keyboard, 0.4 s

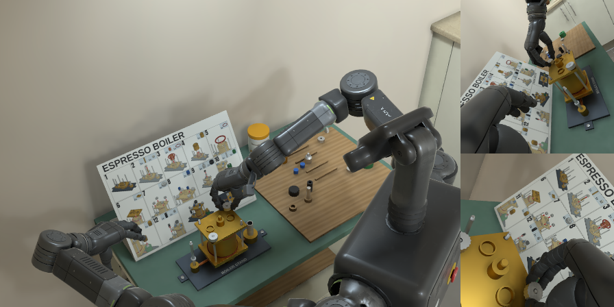R -73 1129 1060, -4 100 1, -95 -4 31, 14, tips 12 32 123, 24 61 125, 6 62 125, -10 43 56, -22 42 51. L -318 1072 856, 19 96 21, -61 28 -74, 96, tips 15 12 123, 21 -106 124, 4 -106 125, -13 -107 122, -28 -104 102. Base. Camera 1281, -4 66 75, 100 6 0

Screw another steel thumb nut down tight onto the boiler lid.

R> s1 e8 x14 thumb 1 1 -1
